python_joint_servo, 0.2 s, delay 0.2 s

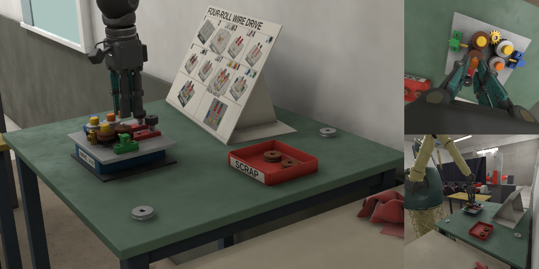R joints 150 -6 6 119 4 -31 25, 637 -137 991, 1 0 -100, 34 94 0, 19. Torso joints 638. Base. Camera -262 -1078 1379, 73 60 -34, 62 -78 -5
arm.servo_j([2.618, -0.104, 0.110, 2.072, 0.065, -0.534, 0.442])
arm.gripper.move(0.019)
torso.move(0.638)
base.move(0.000, 0.000, 0.000)

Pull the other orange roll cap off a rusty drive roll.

arm.servo_j([2.581, -0.050, 0.048, 2.052, 0.030, -0.525, 0.393])
arm.gripper.move(0.013)
